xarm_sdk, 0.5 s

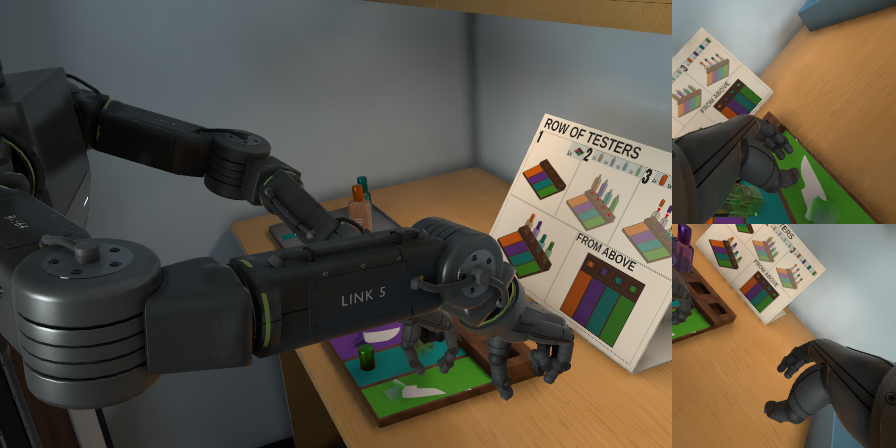R 599 -363 163, 0 0 -100, 95 30 0, 39, tips 12 14 104, 20 65 105, 5 66 106, -8 33 55, -18 32 50. L 558 -159 55, 0 -2 -100, -100 6 0, 19, tips 13 -25 104, 20 -55 105, 5 -56 105, -8 -34 55, -18 -33 49. Base. Camera 344 -901 604, 13 91 -39, 97 -19 -12
right.set_servo_cartesian([599.5, -362.7, 163.1, 179.8, 0.1, 107.7])
right.set_gripper_position(410)
right.move_thumb(12.5, 13.8, 104.2)
right.move_index(20.0, 65.1, 105.4)
right.move_middle(5.3, 65.5, 105.6)
right.move_ring(-8.4, 33.3, 55.1)
right.move_little(-18.0, 32.4, 49.6)
left.set_servo_cartesian([557.9, -158.8, 55.1, 179.9, -0.9, -93.6])
left.set_gripper_position(196)
left.move_thumb(13.0, -24.5, 103.9)
left.move_index(20.0, -55.4, 104.9)
left.move_middle(5.2, -56.1, 104.6)
left.move_ring(-7.9, -33.8, 54.8)
left.move_little(-18.1, -32.7, 49.4)
base.move(0.0, 0.0, 0.0)

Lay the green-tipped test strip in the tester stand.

right.set_servo_cartesian([599.4, -362.7, 163.3, 179.8, 0.1, 107.7])
right.set_gripper_position(408)
right.move_thumb(12.6, 13.8, 104.2)
right.move_index(19.9, 65.6, 105.3)
right.move_middle(5.3, 65.6, 105.6)
right.move_ring(-8.4, 33.3, 55.2)
right.move_little(-17.7, 32.5, 49.6)
left.set_servo_cartesian([563.9, -158.5, 25.6, 179.8, 0.3, -96.1])
left.set_gripper_position(234)
left.move_thumb(13.0, -22.2, 104.2)
left.move_index(19.9, -57.2, 105.4)
left.move_middle(5.2, -56.9, 105.5)
left.move_ring(-7.9, -33.8, 55.9)
left.move_little(-18.1, -32.8, 50.3)
base.move(0.1, 0.0, 0.0)
